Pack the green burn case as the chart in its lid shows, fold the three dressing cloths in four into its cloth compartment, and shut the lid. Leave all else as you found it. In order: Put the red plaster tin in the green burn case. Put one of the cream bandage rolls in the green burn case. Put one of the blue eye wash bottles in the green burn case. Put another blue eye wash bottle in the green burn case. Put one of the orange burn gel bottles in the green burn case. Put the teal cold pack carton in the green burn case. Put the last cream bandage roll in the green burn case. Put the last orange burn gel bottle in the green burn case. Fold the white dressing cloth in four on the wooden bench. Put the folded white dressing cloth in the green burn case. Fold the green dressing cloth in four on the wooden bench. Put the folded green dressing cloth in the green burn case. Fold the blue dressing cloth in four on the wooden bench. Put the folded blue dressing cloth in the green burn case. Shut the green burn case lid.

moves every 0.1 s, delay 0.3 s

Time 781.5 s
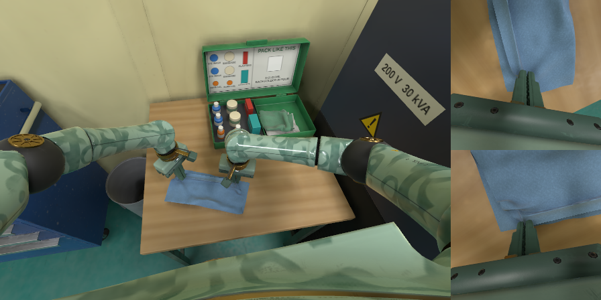C556 R510669329499600498402500520002e571588302 L461667331515598486446497416002e422569289 E489556

R501500503498500500500 L499500505498500501500
R501500503498499500500 L500500505498500501500
R501500503 L500499504498500501500
R501500502499500500500 L500499503
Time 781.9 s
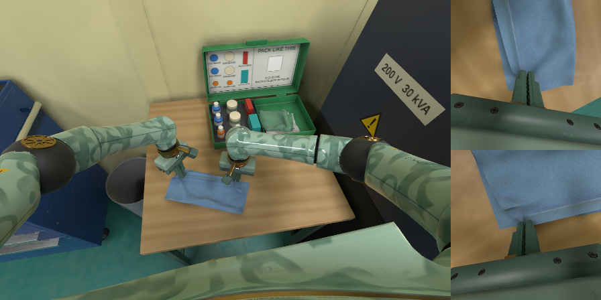C556 R510669331499600496402500520002e570587303 L461667333514597483446493416002e427571290 E489556

R501499501 L500499502499500500500
R501499500499500500500 L499499502
hold
R500500500 L499500500500500501500
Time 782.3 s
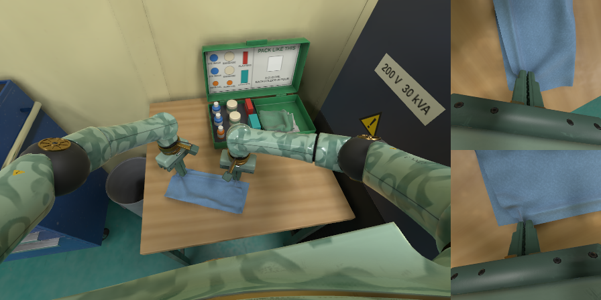C556 R510669332498600494402500520002e569587303 L462666335514597481446491417002e431572290 E489556

hold
hold
R501500499
hold
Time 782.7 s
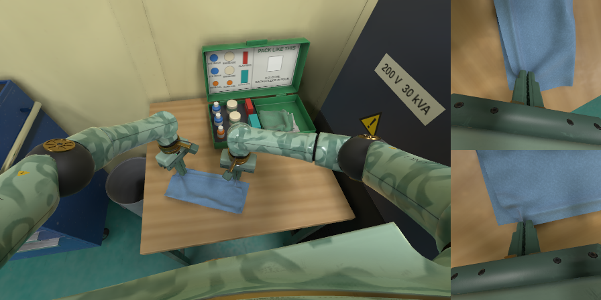C556 R510669332498600493402500520002e569587303 L462666335514597480446491417002e433573289 E489556

R501501498501500499500 L499500499
R500502498 L499500498
R500502497502500500500 L499500497501500500500
R500502497 L499500497502500500500
R500502497502500499500
R500502497502500499510 L498501498501500500510
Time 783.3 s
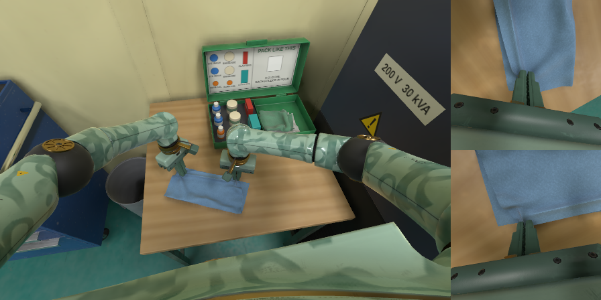C556 R510670332499600494402500520002e569587303 L462666335514597480446491417002e432573289 E489556

R500502496502499499505 L498501498501499500505
R501502497
R500501497501500500506 L501499498501500500500
R501501498501500500511 L501499499501501500506
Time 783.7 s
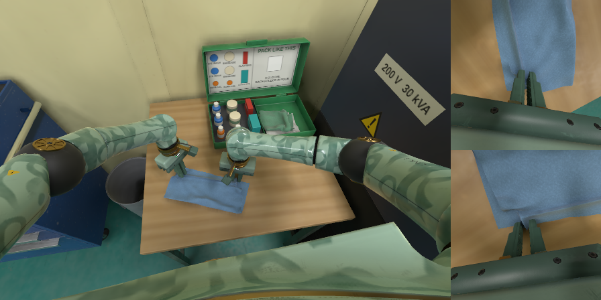C556 R510671331499600497402500520010e569588302 L461667334514597482446492416012e429572289 E489556

R502500499
R503500499500500500506 L499500500500500500503
R503500499
R503500499500500500505 L500499500500500500503
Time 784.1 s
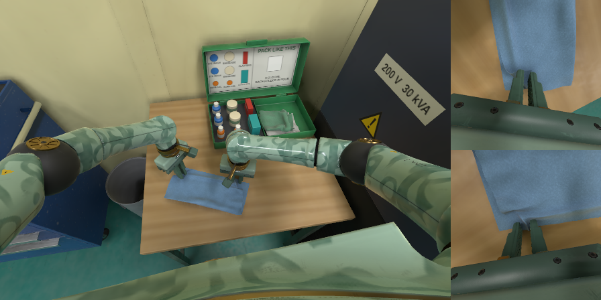C556 R510672330499600499402500520016e570588302 L461667333514598483445493416009e427571289 E489556

R503499499
R503499499500500500506 L500499500500500500503
R503500499 L500499500
R503500499500500500506 L500499500500500500503
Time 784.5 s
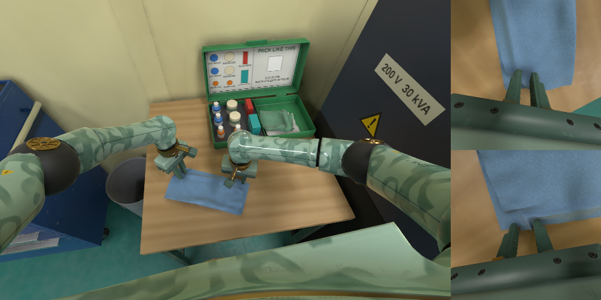C556 R512672330499600499402500520027e571588302 L461667333514598483446493416015e427572289 E489556

R503500499
R503499499 L500499501
R503499499
R503498499 L500498500501499500505
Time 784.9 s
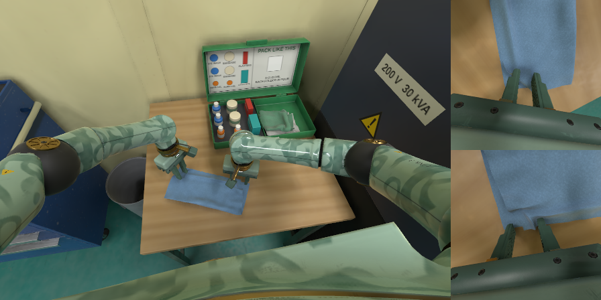C556 R513672330499600499402500520039e572588301 L461667334514598483446493416021e427571289 E489556

R503496499 L500496500501498500500
R502494499 L499493501501498500500
R501492499 L499491501502497500500e490488504
R501490500501500500500 L499489501503496500504
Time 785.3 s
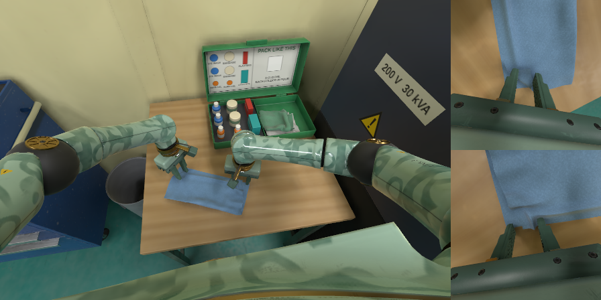C556 R514671329499600499402500520039e574588301 L461666334514598484446494416026e427571289 E489556

R501488500 L499488501503496500500
R501488500 L498488501502496500500
R500490500 L499489501502496500500
R500492500 L499490501501496499500
